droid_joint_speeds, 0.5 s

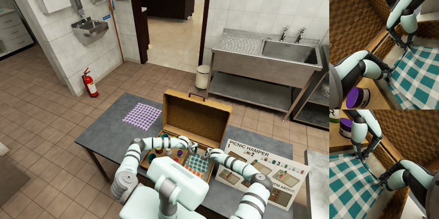R joints 87 36 -96 82 68 -43 83, 577 -21 830, -9 15 -99, 95 30 -4, 0, tips 8 37 102, 18 41 105, 4 52 103. L joints 66 41 -67 87 64 -61 70, 575 69 830, -7 -15 -99, -96 28 3, 0, tips 13 -32 106, 19 -43 106, 3 -44 105. Torso joints 238. Base. Camera -109 -104 1944, 62 36 -70, 47 -88 -5

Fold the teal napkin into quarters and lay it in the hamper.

[0.00, 0.00, 0.00, -0.02, 0.01, 0.04, -0.08, 1.00, 0.000, 0.000, 0.000, 0.000, 0.000, 0.000, 0.000, 0.000, 0.000, -0.01, -0.01, 0.01, 0.02, -0.07, -0.03, 0.09, 1.00, 0.000, 0.000, 0.000, 0.000, 0.000, 0.000, 0.000, 0.000, 0.000, 0.000, 0.000, 0.000, 0.000]
